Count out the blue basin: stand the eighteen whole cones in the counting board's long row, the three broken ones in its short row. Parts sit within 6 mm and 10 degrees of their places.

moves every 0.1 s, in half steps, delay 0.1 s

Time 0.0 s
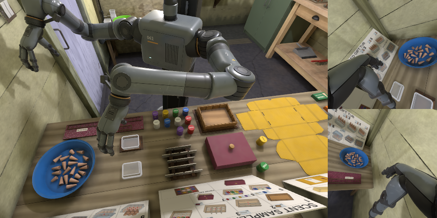C551 R370600393500600499457499410096t517487622i529606624m506607625r482607621e388611483 L459623313500600500543499590096t517513622i529394623m506393625r482393621e558584338

hold
R500496500 L500496500
R500486500e500488500 L500488500e500488500
R500474500e500474500 L500474500e500474500
R501464502e500464500 L501462502e500464500
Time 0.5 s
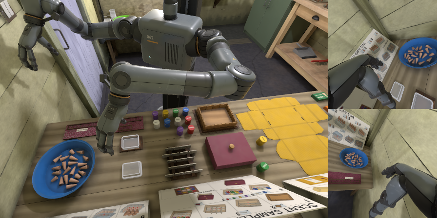C551 R370597392500600499457499410096t517487622i529606624m506607625r482607621e388610482 L458621313501600500543499590096t517513622i529394623m506393625r482393621e558583338

R503454501e499458498 L501454502e500458500
R500446500e497450497 L500448500e500454500
R500456500e500456500 L500456500e500458500
R500462500e501460502 L500460500e500460500
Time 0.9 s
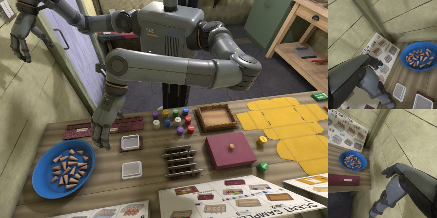C551 R370587393499600499456499410096t517487622i529606624m506607625r482607621e388601482 L459611313500600500543500590096t517513622i529394623m506393625r482393621e558573338

R500460500e500460500 L500460500e500460500
R500460500e500462500 L500462500e500460500
R501462502e500462500 L502462499e500460500
R500464500e500464500 L502462499e500464500
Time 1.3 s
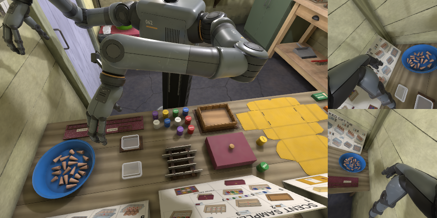C551 R370579393500600499457499410096t517487622i529606624m506607625r482607621e388592482 L458602313501600500543499590096t517513622i529394623m506393625r482393621e558565338

R500462500e500462500 L500462500e500464500
R502462499e500462500 L501462502e500462500
R500462500e500462500 L500462500e500462500
R500464500e500464500 L500464500e500464500
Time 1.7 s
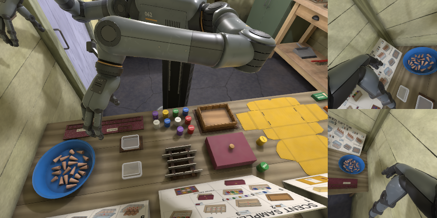C551 R370570393500600499457499410096t517487622i529606624m506607625r482607621e388583482 L459594313501600500543499590096t517513622i529394623m506393625r482393621e558556338

R501464502e500464500 L500464500e500464500
R500466500e500466500 L500466500e500464500
R500466500e500466500 L500466500e500466500
R502468499e501468502 L500470500e500468500
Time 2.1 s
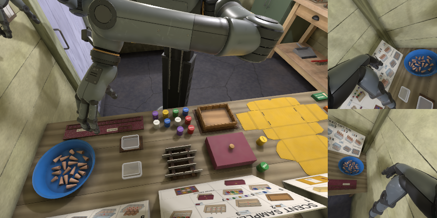C551 R370562393500600499457499410096t517487622i529606624m506607625r482607621e388575482 L459586313501600500543499590096t517513622i529394623m506393625r482393621e558548338

R502478499e503474503 L501478502e502472499
R500490500 L501490502e502484499
hold
hold
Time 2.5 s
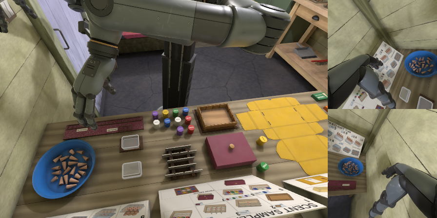C551 R371559393500600499456499410096t517487622i529606623m506607625r482607621e388570483 L459582313500600500543499590096t517513622i529394623m506393625r482393621e558542338

R500498500
hold
hold
Rm500495500r500499500
Rm500471496r502482501
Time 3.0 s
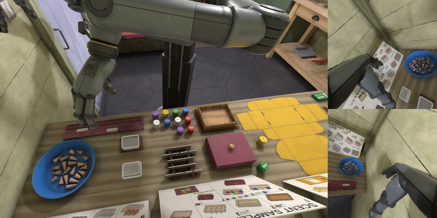C551 R370559393500600499457499410096t517487622i529606624m506607625r482607621e388570483 L459582313500600500543499590096t517513622i529394623m506393625r482393621e558543338

Rm500447478r504452490
Ri500499500m500447461r505438462
Rm500468456r503456451
Rr501482462
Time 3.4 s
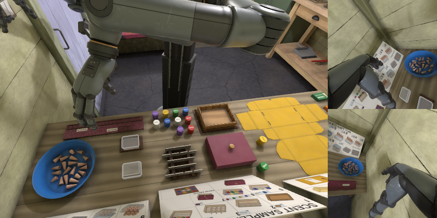C551 R370559393500600499457499410073t517487622i529605624m506549595r487548598e388570483 L459582313500600500543499590096t517513622i529394623m506393625r482393621e558543338

Rm500499489r500497480
Rm500499497r500500492
Rr500500495
Le495520498
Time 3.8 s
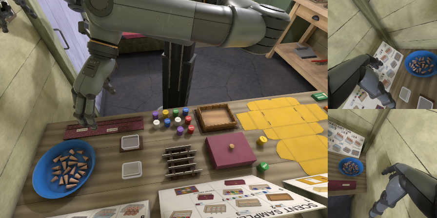C551 R370559393500600499457499410071t517487622i529605624m506544576r487540568e388570483 L459582313500600500543499590096t517513622i529394623m506393625r482393621e558543338

Le497548497
Re500502500 Le490560497
Le489562500
Le482562503
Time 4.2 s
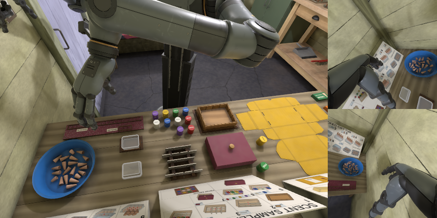C551 R370558393500600499456499410071t517487622i529605624m506544575r487540567e388570482 L459582313500600500543499590096t517513622i529394623m506393625r482393621e557551337

Le481562505
R503502501t500503501i499492501 L504502500e483554506
R508510499500498500500t500508502i499486502 L520498501e508532505
R516524496500496500500t500512502i499484501 L538500505500498500500e529516504
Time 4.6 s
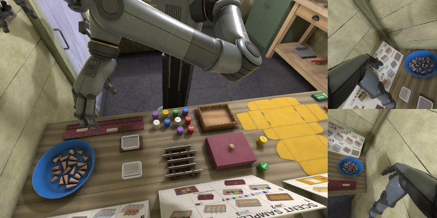C551 R371559393500600499457499410067t517488622i528600624m506544575r487540567e388570483 L459582313500600501543499590096t517513622i529394623m506393625r482393621e554564338

R526536496500494500500t500511501i499487500 L556500507e551508504
R535544495500492500500t500511500i499489500 L571500507500496500500e560506507
R540552493500490500500t500509500i499488500 L585498509e575506512
R542560493500488500500t500510500i499488500 L592498512500496500500e584506519
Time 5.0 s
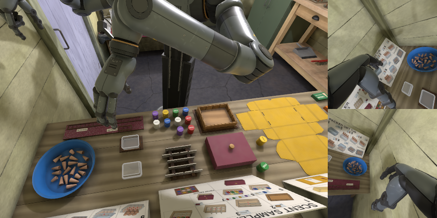C551 R377568391500600499461499408044t517503624i527583625m506544575r487540567e390576484 L472582314500600500541500591096t517513622i529394623m506393625r482393621e564567340

R546566491500488500500t500510500i499488500 L603500512500496500500
R550570492500488500500t500509500i499488500 L609500512502496499500
R552576491500488500500t500508500i499489500 L616500514502494499500
R550572492500488500500t500508500i500494500 L612500513499494498500e606484560
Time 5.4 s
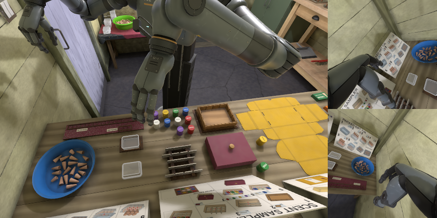C551 R387583389499600500470500405025t517514624i525568625m506544575r487540567e395583488 L495582317499600500538500593096t517513622i529394623m506393625r482393621e585567346

R536550495499490498500t500510500i500496500 L581500510
R520530497499494498500t500512500 L547498506502498499500
R511522496500496500500t500504499i500495499 L529500502
R509522496t501515496i499484494m500500497r500500498 L526502501
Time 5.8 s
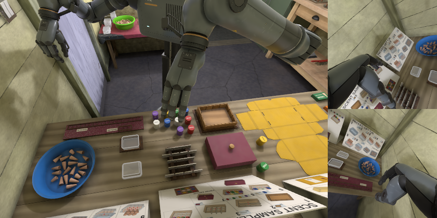C551 R394593388500600499476499403010t517526624i525562625m506544575r487540567e399588491 L511582319500600500535500594096t517513622i529394623m506393625r482393621e602564356

R512520498500496500500t500504500i500501500m500500499r500500501 L530500501500498500500
R513518499t501509498i500496498m500500499r500500499e500482517 L534498504
R508516503t501514496i499491496m500500497r500500497e481400552 L534498506500498500500
R511522502500498500500t499497501i500505502m500500501r500500501e472320562 L536500505e531472537
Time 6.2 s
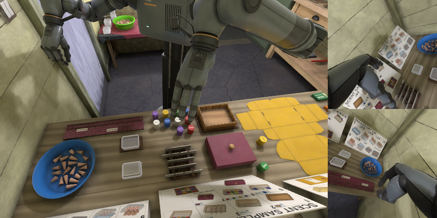C551 R396598387500600499478499402000t518535622i524555623m506544574r487540566e399587494 L518582319500600500535500594096t517513622i529394623m506393625r482393621e609561362

R520532497500496500500t499493502i501510503r500500502e481300535 L544500505499498498500e542458548
R529538493499492498500r500500502e494340500 L553500505
R533538492499492498500e498394484 L558502506500498500500
R531540492500494500500e496438478 L564502506503496501500
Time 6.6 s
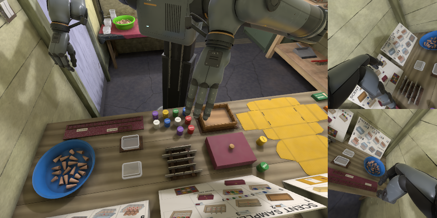C551 R401605387500600500483500402005t517531623i525562625m506544575r487540567e395550501 L528582321500600499534500594096t517513622i529394623m506393625r482393621e617556372

R538554492500490500500e492458467 L582500507502496499500
R543566490500488500500e486460452 L600500511499494498500
R544568492500490500500e485456439 L606500513499494498500
R540560491497490499500e490450429 L601500513502494499500
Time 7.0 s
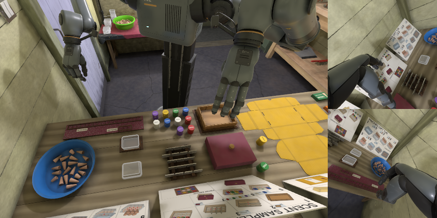C551 R410617384500600500490500400006t517531623i525562625m506544575r487540567e393538493 L547582323500600500530501595096t517513622i529394623m506393625r482393621e623570386

R536554493497492499500e494450423 L587502510502496499500
R530548495500492500500e498460426 L573502506
R523538493500494500500e499478436 L560502505501498497500
R518528495499496498500e499492458 L543500505
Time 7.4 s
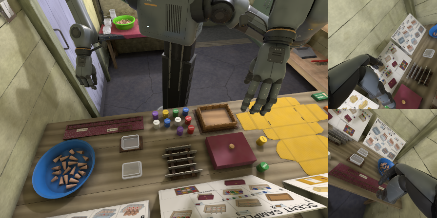C551 R418629383499600501497501400006t517531623i525562625m506544575r487540567e392527476 L565582325499600500528500596096t517513622i529394623m506393625r482393621e624581400

R510516498e499498479 L523500504499498498500
Re500500494
hold
hold
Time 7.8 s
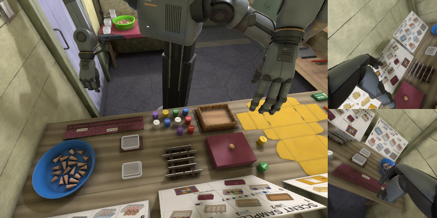C551 R420632383500600500499500400006t517531623i525562625m506544575r487540567e392526470 L570582325500600500527500596096t517513622i529394623m506393625r482393621e624583404

hold
hold
B499500497
B497500490
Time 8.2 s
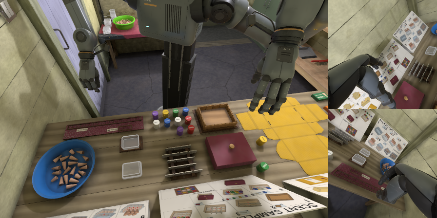C551 R420632383500600500499500400006t517531623i525562625m506544575r487540567e392526470 L569582325500600500527500596096t517513622i529394623m506393625r482393621e624583404

B494500478
L499498503 B491500465
B488501453
R498498505 L497498503 B485501444
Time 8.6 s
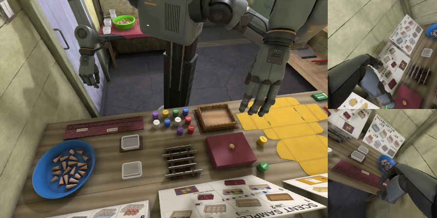C551 R416632393500600501491501400006t517531623i525562625m506544575r487540567e394526479 L561582324500600500534500594096t517513622i529394623m506393625r482393621e622583400

B483501438
B482501433
L500500500 B481501427
R500500500 B479502423
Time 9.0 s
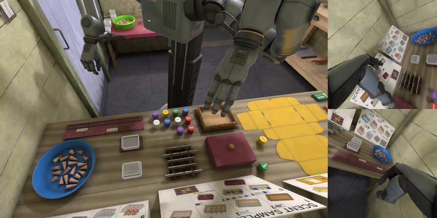C551 R410632420501600500472500404006t517531623i525562625m506544575r487540567e404526508 L538582324500600500552500586096t517513622i529394623m506393625r482393621e614583387

B479502421
B479502423
B480502427
B481501431
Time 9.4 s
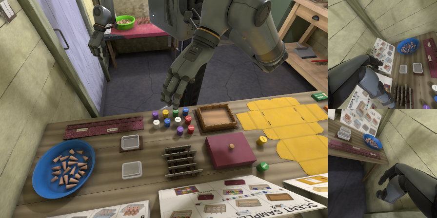C551 R409632454501600500450500413006t517531623i525562625m506544575r487540567e425526540 L511582330500600500570500571096t517513622i529394623m506393625r482393621e600583373

B483501437
B484501443
L501500497 B487501451
R499500498 B490501462
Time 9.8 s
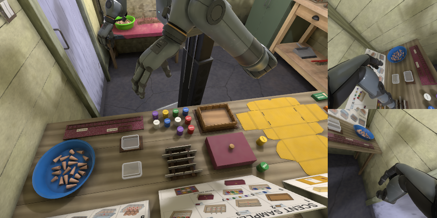C551 R415632480500600500434500424006t517531623i525562625m506544575r487540567e448526563 L492582339500600499583500556096t517513622i529394623m506393625r482393621e586583364

B492501473
R499500496 B495501485
R500500496 L503502497 B500500495
B509500503
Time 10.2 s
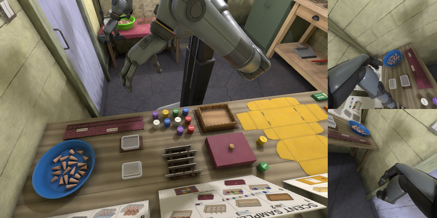C551 R419632489500600500429500429006t517531623i525562625m506544575r487540567e460526571 L486582344500600499586500550096t517513622i529394623m506393625r482393621e580583361

B522501507
B535501510
B546501510
B553501511
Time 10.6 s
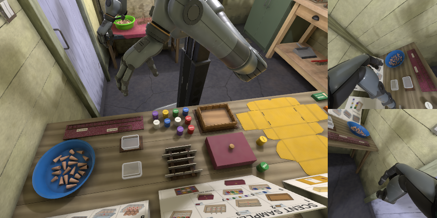C551 R409631482500600500431500427006t517531623i525562625m506544575r487540567e449526566 L481581338500600499585501553096t517513622i529394623m506393625r482393621e575583360

R495502498500498500500 B559501515
B561501517
B560501517
B556501517
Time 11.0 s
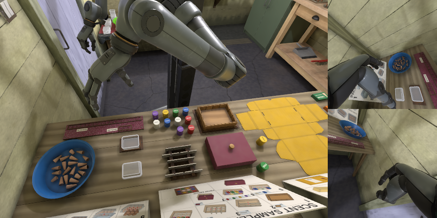C551 R384632465500600500436500423006t517531623i525562625m506544575r487540567e422526553 L462582325500600499582500557096t517513622i529394623m506393625r482393621e557583352

R500500500 B549501515
B540500511
B529500507
B515500504
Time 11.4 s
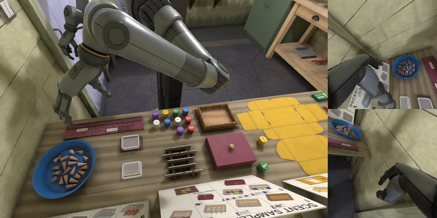C551 R364632451501600500439500421006t517531623i525562625m506544575r487540567e398526539 L448582314500600500580500560096t517513622i529394623m506393625r482393621e542583345

B504500505
B499500509
B499500516
B500500525
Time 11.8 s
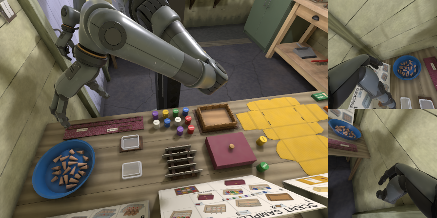C551 R364632449500600500440500420006t517531623i525562625m506544575r487540567e394526537 L450582314500600499579500561096t517513622i529394623m506393625r482393621e539583344

R496502495 L496502495 B500500532
B500500537
L502500499 B500500543
B500500548
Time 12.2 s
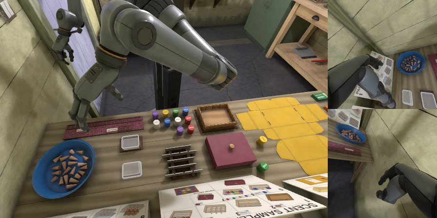C551 R364632437500600500448500415006t517531623i525562625m506544575r487540567e386526528 L463582311500600500572500569096t517513622i529394623m506393625r482393621e548583349

B500500554
L502500499 B500500559
B500500564
R499500498 B500500569
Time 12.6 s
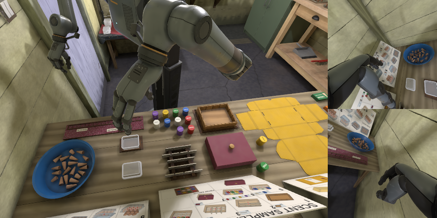C551 R368632417500600500463500407006t517531623i525562625m506544575r487540567e375526512 L487582310500600500560500580096t517513622i529394623m506393625r482393621e564583362

R502500499 B500500574
B499500577
R502500499 L503500501 B499500579
B500500582
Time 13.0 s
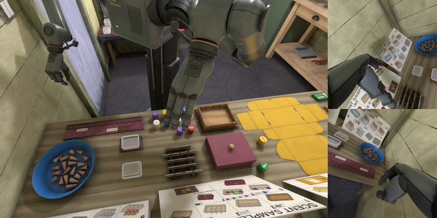C551 R378632393500600500485500401006t517531623i525562625m506544575r487540567e364526487 L518582314500600500540500591096t517513622i529394623m506393625r482393621e581583381

B500500583
B500500584
B500500584
B500500585
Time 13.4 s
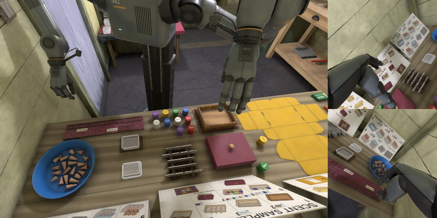C551 R395632368500600500510500401006t517531623i525562625m506544575r487540567e358526456 L551582328500600500516500599096t517513622i529394623m506393625r482393621e595583408

B500500583
B500500581
B499500579
B499500576
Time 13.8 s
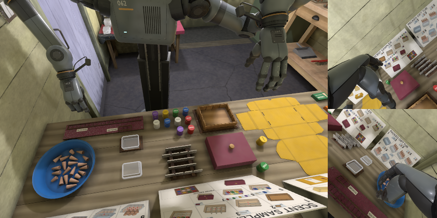C551 R418632349500600500535500406006t517531623i525562625m506544575r487540567e360526425 L579582348500600500491500600096t517513622i529394623m506393625r482393621e601583438

B500500571
B500500567
B500500563
R498500501 B500500558
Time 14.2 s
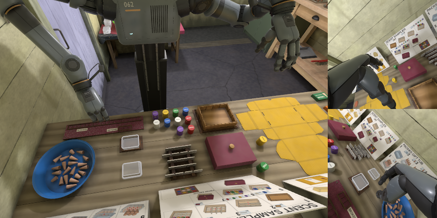C551 R441632338500600500554500416006t517531623i525562625m506544575r487540567e369526399 L598582372500600500470500595096t517513622i529394623m506393625r482393621e601583464

B500500552
B500500545
L497498499 B500500539
B500500533
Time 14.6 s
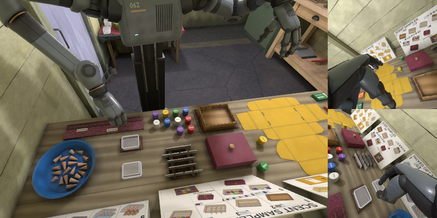C551 R459632333500600500566500425006t517531623i525562625m506544575r487540567e378526381 L609582390500600500456500590096t517513622i529394623m506393625r482393621e597583483

R497500499 B500500526
B500500519
B500500511
R498500501 L497500499
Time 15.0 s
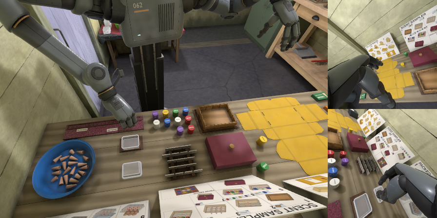C551 R467632332500600500571500430006t517531623i525562625m506544575r487540567e384526373 L613582400500600500449500586096t517513622i529394623m506393625r482393621e594583493

hold
L499500498
hold
hold
